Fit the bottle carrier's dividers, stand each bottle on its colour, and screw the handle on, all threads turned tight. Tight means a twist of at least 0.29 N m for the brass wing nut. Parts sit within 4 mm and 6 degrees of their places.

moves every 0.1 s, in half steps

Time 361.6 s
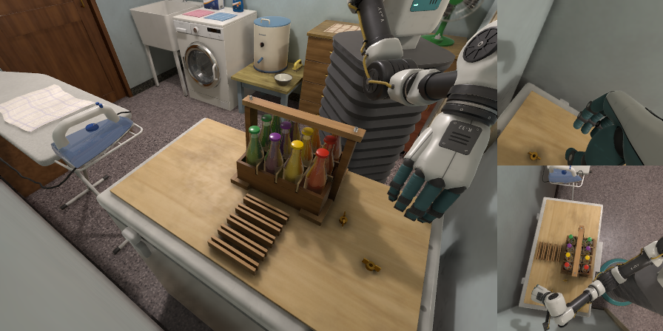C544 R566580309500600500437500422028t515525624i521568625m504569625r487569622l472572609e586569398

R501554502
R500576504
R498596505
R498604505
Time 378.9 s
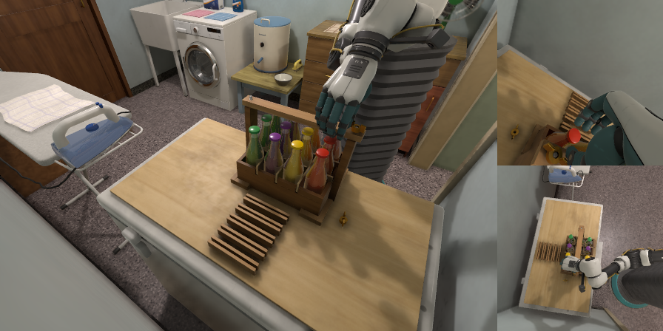C544 R549577359500600499437499423032t515527623i521574626m504574625r488575622l472576610e575572444

R532498520500512500500t496494501
R536498510502512499500t498493501
R534498497502512499500t500492501
R528496485501512502500t501493501
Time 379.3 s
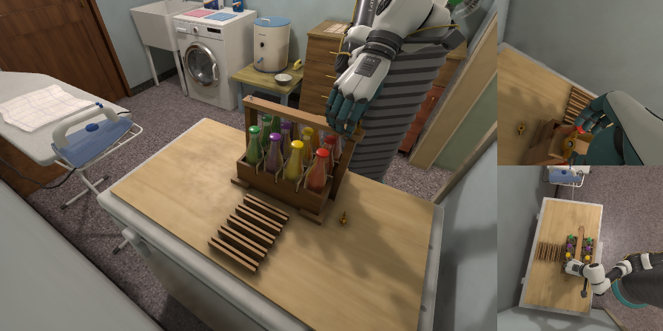C544 R555577360500600500430500428037t511522624i521574626m504574625r488575622l472576610e581574444

R519496475500512500500t503494501
R509496472500512500500t504495501
R495496471498514501500t505497500
R484496475498514501500t506500500
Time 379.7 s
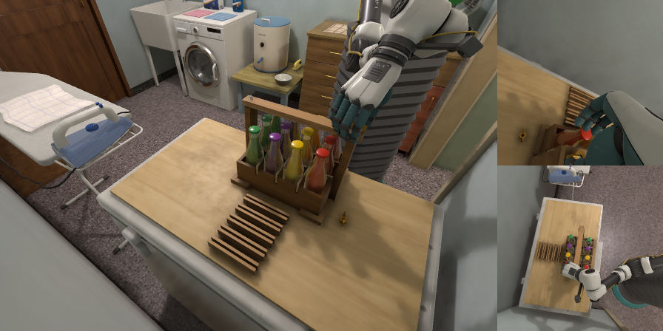C544 R555577355500600500424500435045t512514625i521574626m504574625r488575622l472576610e586571439

R472496482498514501500t506503500
R466496494500512500500t505505500
R466496507500514500500t504507500
R469496519498514501500t502509500
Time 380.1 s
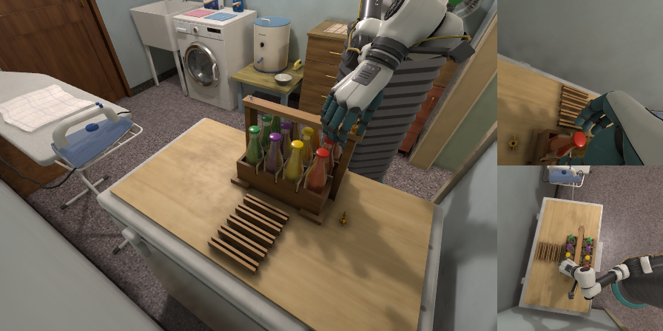C544 R549577353501600500418501443044t520514625i521574626m504574625r488575622l472576610e584567437

R475496532498514501500t499509499
R486496540501512502500t496508499
R499496540501512502500t495506499
R512496539500512500500t493502500
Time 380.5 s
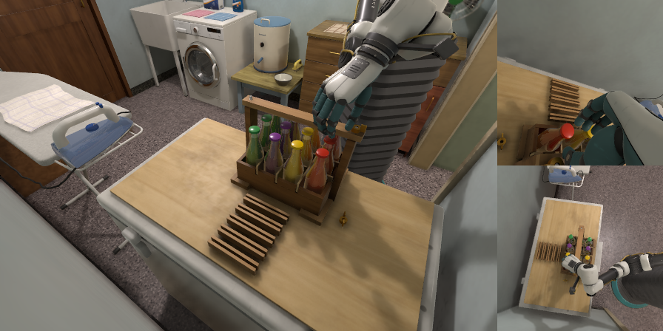C544 R546577360500600500413500451033t519525624i521574626m504574625r488575622l472576610e582570440

R525498530500512500500t493499500
R531498519500510500500t494496500
R524498509502506499500t496494500
Rt498493501
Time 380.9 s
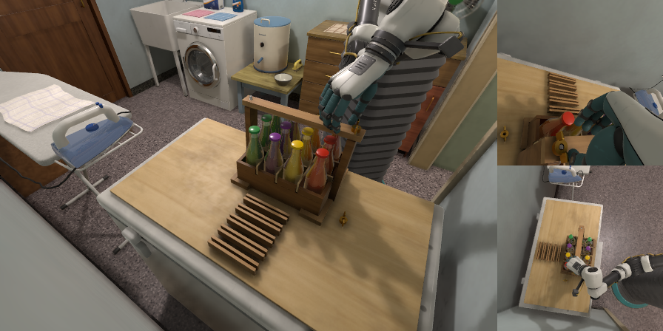C544 R551577363500600500410500456034t512524623i521574626m504574625r488575622l472576610e584572441

Rt500493501
Rt501494501
Rt502495501
R511496499499494503500t503495501
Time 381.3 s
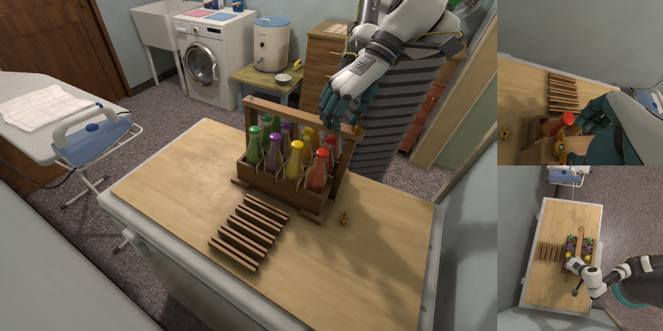C544 R551577363500600500410501456039t512520624i521574626m504574625r488575622l472576610e584572440

R523496493499480503500
R531498486500470500500t503496500
R529498477500466500500t503497500
R521496470500466500500
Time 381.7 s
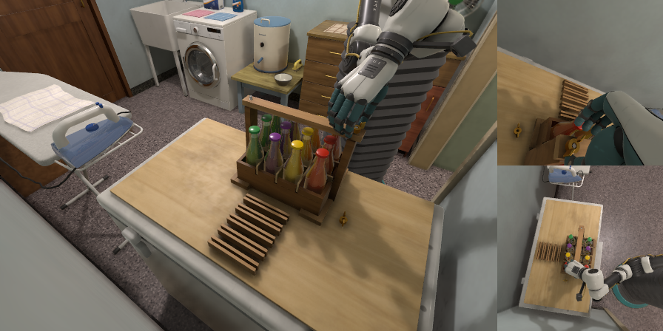C544 R556578359500600500421500438042t513517624i521574626m504574625r488575622l472576610e586573441

R513496467500468500500t503499500
R503496470498468501500t504501500
R494496474497466499500
R491496482497474499500t504504500
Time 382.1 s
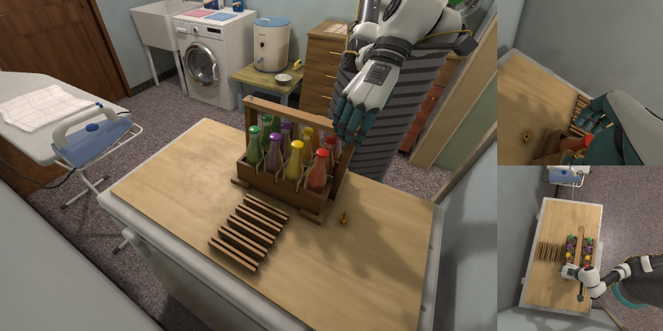C544 R556578353500600500438500422044t515515625i521574626m504574625r488575622l472576610e584571440

R494494492500488500500t503505500
Rt502506499
Rt501507499
R502496504498500501500t500507499
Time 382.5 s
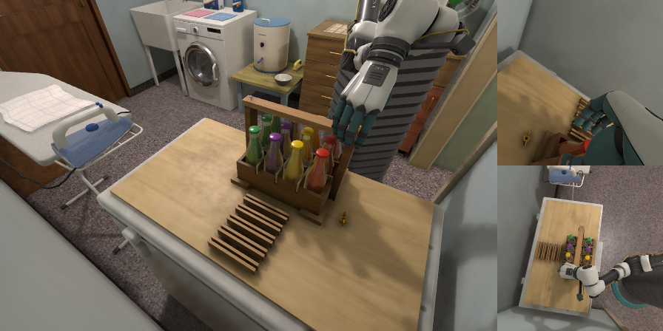C544 R555577352500600500440500420041t518518624i521574626m504574625r488575622l472576610e583570439

Rt499506499
Rt498506500
R501496502
Rt498505500
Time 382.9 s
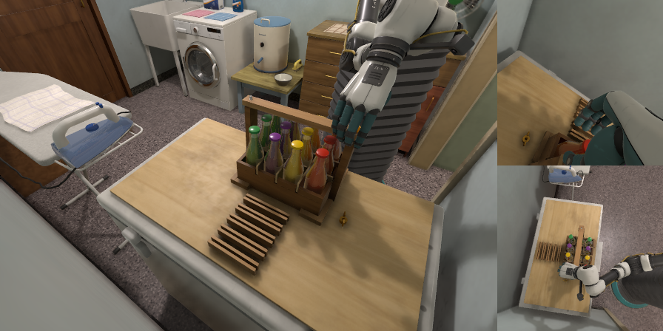C544 R555578352500600500440500420038t516521624i521574626m504574625r488575622l472576610e583570440

Rt498504499
hold
Rt498503499
R501494502500498500500t499501500i500495500m500495500r500494500l500496500
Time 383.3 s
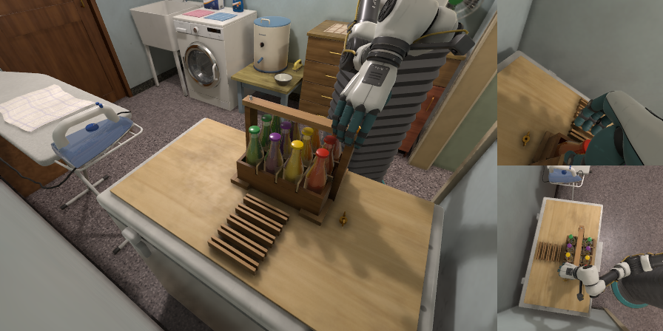C544 R555578352500600500440500420037t515521624i521574626m504574625r488575622l472576610e583570440

R502486504500494500500t499500500
R501478506500488500500i500499500m499500500r500494500l500494500
R502476508500480500500t500511498i500497499m500500499
R502478510500470500500t501521495i500492497m500498498
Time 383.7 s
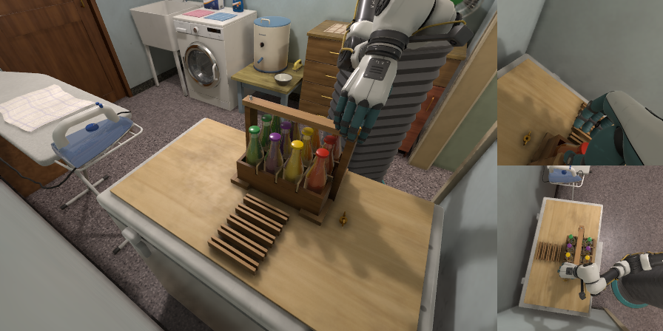C544 R555575353500600500449500414031t516524624i521569625m504571625r488568622l472570610e581570440

R503482512500464500500t502528492i500487497m500494498
R502486514500460500500t501523493i500489497m500493499r500501500l500502500
R501488513500460500500t498488503i500506502m500500501
R503490512500458500500m500502502
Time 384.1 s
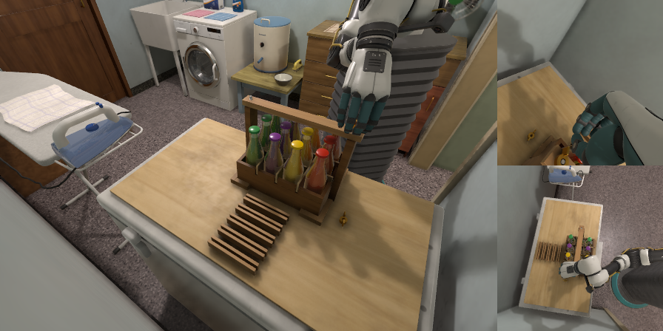C544 R555572355499600500475500403010t517539621i521562624m504566624r488569622l472571610e573569443

R506492513500460500500t498480506
R506492513500460500500
R506494513499460498500
R503494512499460498500
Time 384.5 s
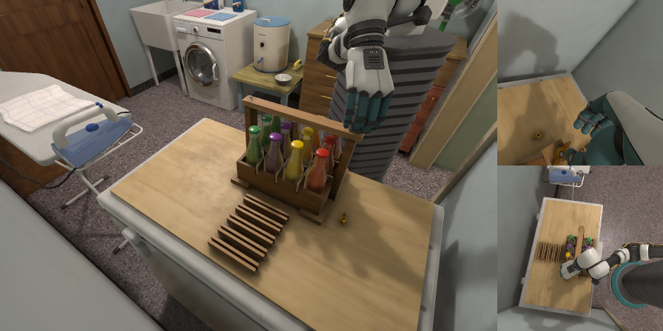C544 R556572357500600500503500400029t515525625i521568625m504568625r488569622l472572610e566568446

R503496512500460500500
R503496512500460500500
R503496512500460500500
R503494512500460500500
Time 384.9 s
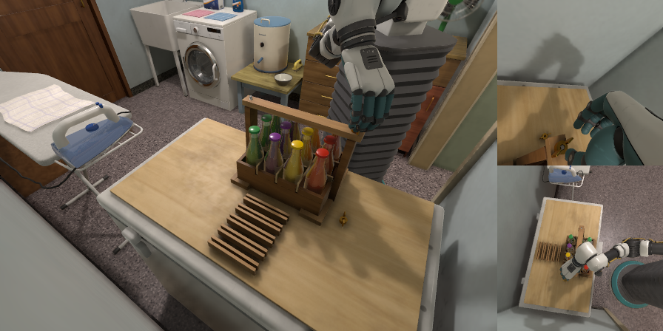C544 R556572359500600500532500405029t515525625i521568625m504568625r488569622l472572610e560565448

R504496514500460500500
R504496514499460498500
R503496512499460498500
R503496512500460500500
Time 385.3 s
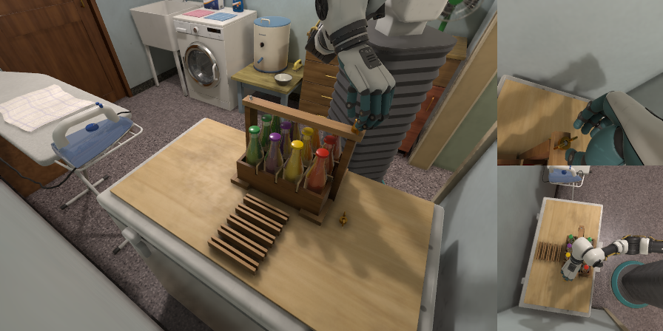C544 R557572361500600500557500418029t515525625i521568625m504568625r488569622l472572610e557561447

R505500511500460500500
R506500513500460500500
R504500514500460500500
R503502512500460500500
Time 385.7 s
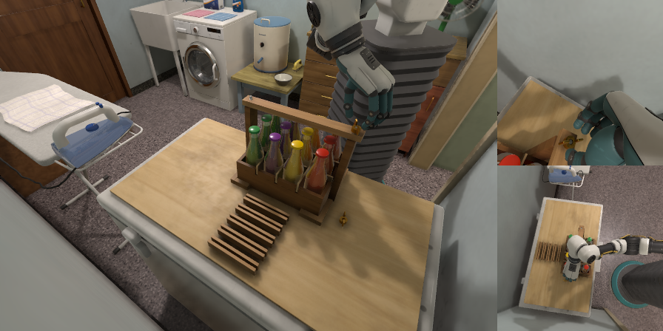C544 R557572362500600500576500435029t515525625i521568625m504568625r488569622l472572610e557558445

R503504512500460500500
R506506513500462500500
R506510513500464500500
R505514511500468500500
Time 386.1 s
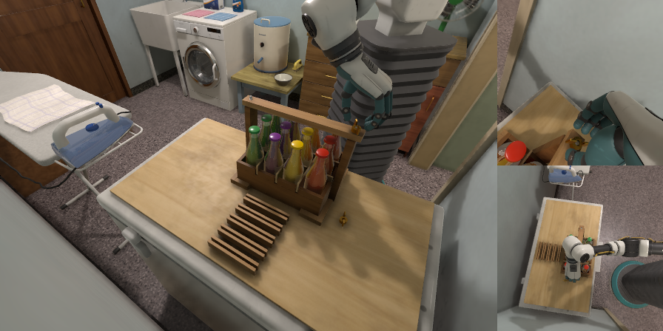C544 R558575364500600500592500461029t515525625i521568625m504568625r488569622l472572610e560555441

R503516507500478500500
R503516507500488500500
hold
R500500504501498502500
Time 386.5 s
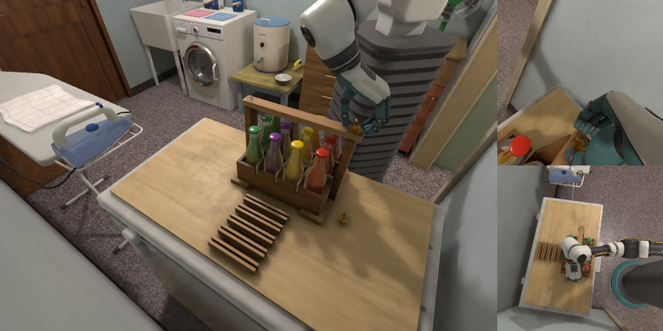C544 R558578365501600500595499468028t515525625i521568625m504568625r488569622l472572610e561554440

hold
R504496503500500500500
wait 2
Rt500503500i500498500m500498500r500497500l500498500
Rt500506500i500496500m500495500r500494500l500495500
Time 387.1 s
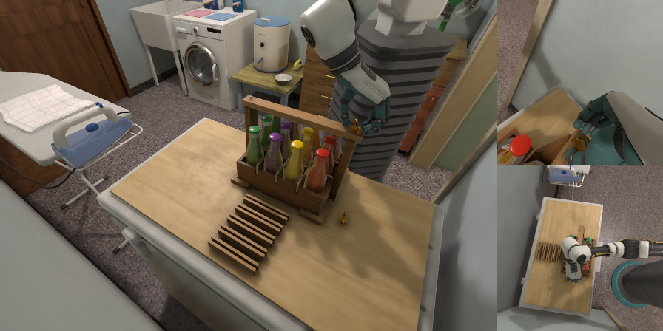C544 R558578365500600500595500469028t515525625i521568625m504568625r488569622l472571610e561554439

Rm500495500
Rt500506500i500496500m500495500r500494500l501494500
Rt500505500i500496500m500495500r500494500l501494500
Rt500505500i500496500m500499500r500494500l500494500
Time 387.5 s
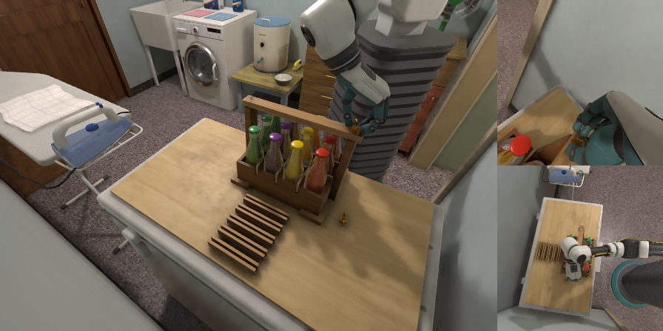C544 R558578365500600500595500469016t515532625i521563625m504563626r488561622l473564610e561554439

Rt500505499i500496500r500494499l500494500
Rt500505499i500495500m500501499r500494499l500494500
Rt500505500r500499499l500494500
Rt500499500i500495500l500494500
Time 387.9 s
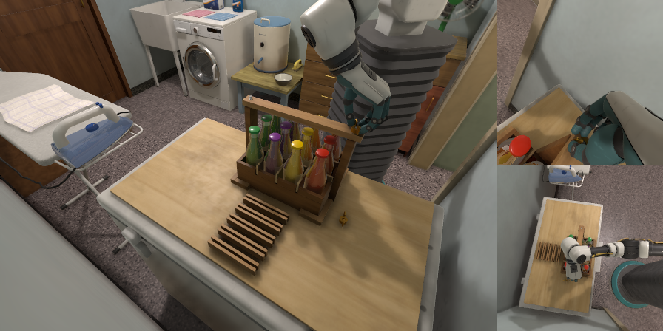C544 R558578365500600500595500469010t515536624i521558625m504564625r487557622l472557610e561554439

Ri500495500
R501498502i500495500
Rt500502500i500495500r500499500l500500499
Rt502519493i500492496m500495498r500498499l500503500
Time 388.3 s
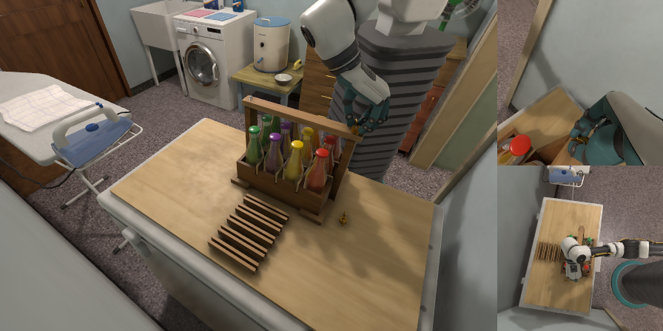C544 R558578365500600500595500469008t515535624i521553626m504564625r488558622l472553609e561554439

Rt504534484i499485492m500491497r500495498
Rt506540476i499481488m501488495r501493497
Rt506538478i499480489
Ri500478488m501488495
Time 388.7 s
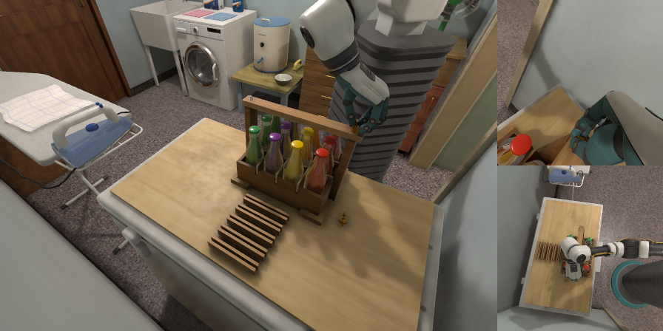C544 R558578365500600500595500469002t515541623i520553625m504562625r487557621l472556610e561554439

hold
Rt505536479
Rr500496499
hold
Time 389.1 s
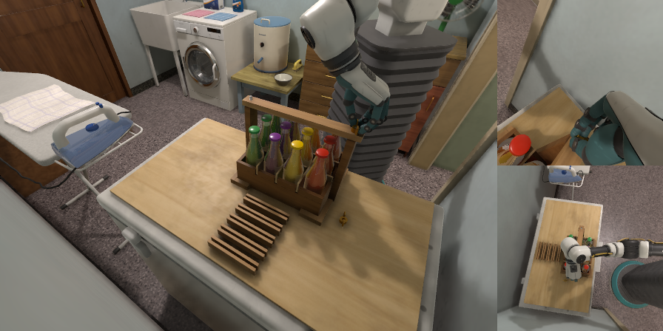C544 R558578365500600500595500469001t516541623i520553625m505561624r488555621l472556610e561554439

hold
R502494504500504500500
R504494505500510500500
R504494505498518501500
R504494505498526501500
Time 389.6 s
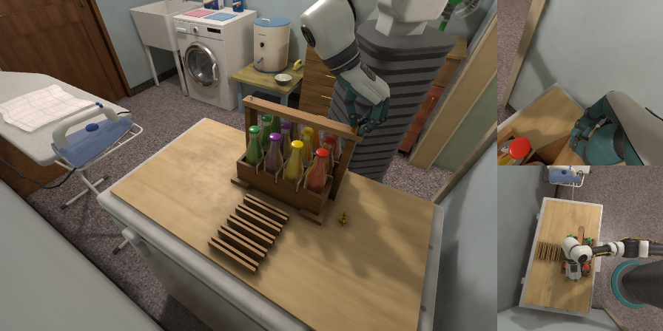C544 R558578365500600500593500463001t516541623i520553625m505561624r488555621l472556610e560556441

R504494505500532500500r501495498
R506494504500538500500
R506494504501540502500
R506494504501542502500
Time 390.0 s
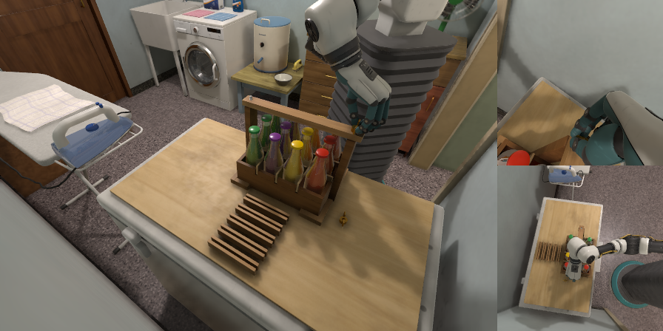C544 R559578365500600500581500441001t516541623i520553625m505561624r488556621l472556610e556561447

R506494504500542500500
R506494504500542500500
R506494504500540500500
R506494504500540500500
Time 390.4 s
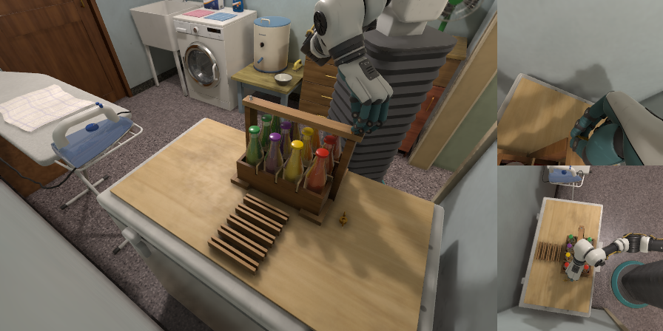C544 R559578364500600500561500421001t515541623i520553625m505562625r488556621l472556610e555565452

R506494504500542500500
R506494504500544500500i499480490m500488495r501493497
R507494501500542500500
R507494501501542502500
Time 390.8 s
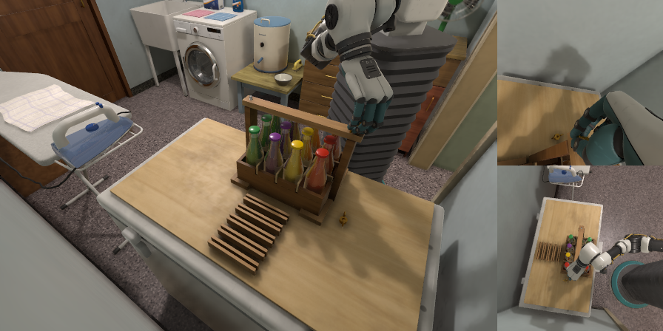C544 R560578364500600499539499408001t514541623i521552624m504563625r488558622l472556610e556569455

R507494501501542502500
R507496501500542500500
R506496499500542500500
R506496499502542499500t509535479i498482490m500487494r501490496
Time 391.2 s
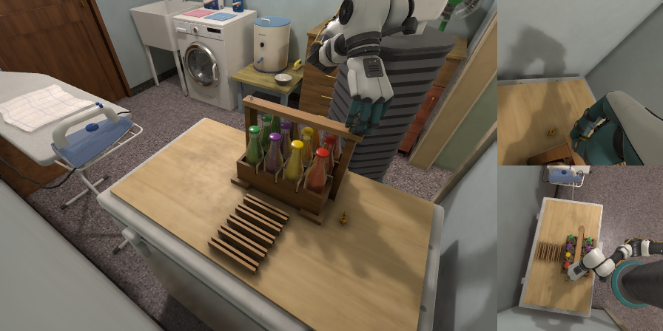C544 R561578363500600499509499400001t512541623i521550624m504563625r488560622l472556610e562573454

R504496500502540499500
R504496500500538500500
R504496500501530502500t512536479i499499500m501484493r502486494
R504496500502524499500t514535480i499495497m501485493r501487494
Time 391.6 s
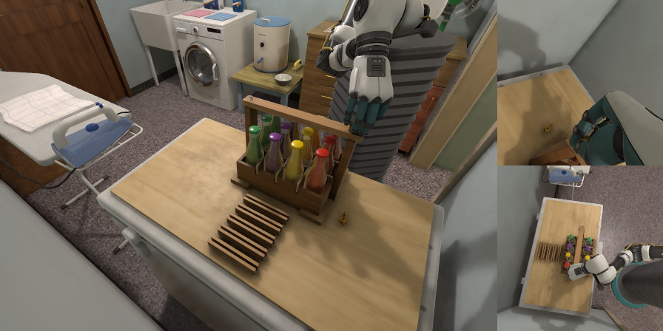C544 R561578362500600499487499401000t510541623i520539618m504564625r487564623l472556610e569576452

R503496501502516499500
Rt515535480i500493496r501487495
Rt516535480i499495497r501487495
hold
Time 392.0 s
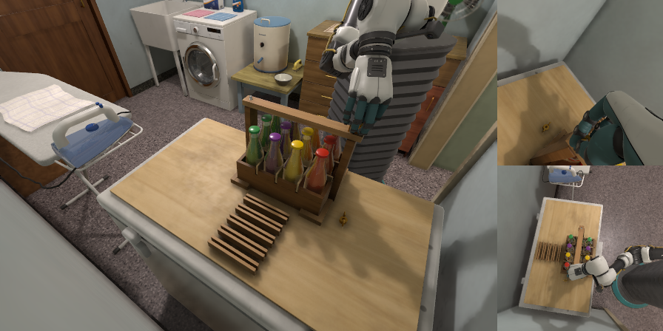C544 R562578362500600500480500402000t509540623i520539619m505565625r487565622l472556610e571576451

Rt517535479
R501496502500500500500t512524489i499497498m499490496r501491497
R502496504500490500500t503506498i500499499m500497499r500498500
R500496504500480500500t500498500i500502500m500502500r500502500l500502500
R500496504500476500500t500496500i500504501m501503500r500504500l500504500
